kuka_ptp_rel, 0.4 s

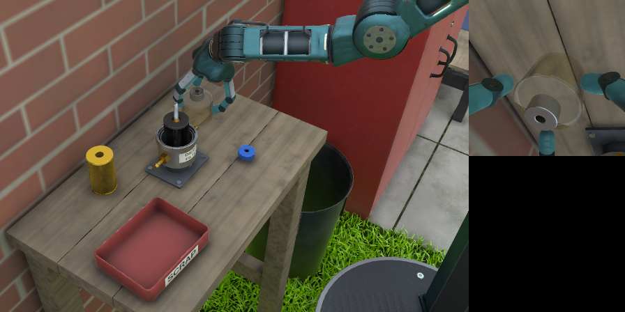R joints 17 32 45 -52 -53 -83, 590 -240 878, 30 -14 -94, -6 98 -17, 75, tips 0 -45 152, 40 23 152, -40 23 152. Torso joints 812. Camera 578 771 1676, -6 -72 -70, -100 3 5

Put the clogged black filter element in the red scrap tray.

PTP_REL {A1 -1.20, A2 -3.09, A3 16.60, A4 6.17, A5 -9.06, A6 -11.69}
GRIP(85.0)
SET_thumb({thumb_x 0.0, thumb_y -2.3, thumb_z 0.0})
SET_index({index_x 1.8, index_y 1.2, index_z 0.0})
SET_middle({middle_x -1.9, middle_y 1.2, middle_z 0.0})
